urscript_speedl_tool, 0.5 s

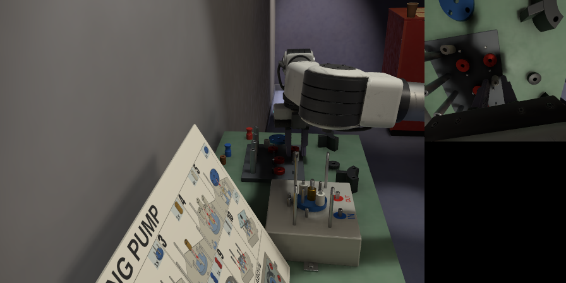R 191 459 967, 1 100 0, 100 -1 -7, 26. Base. Camera 1348, -2 40 92, 100 5 0

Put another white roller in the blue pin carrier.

speedl(in_tool([0.001, 0.000, 0.009, 0.00, 0.00, 0.00]), a=5)
rq_move(255)
set_base([0.000, 0.000, 0.000])
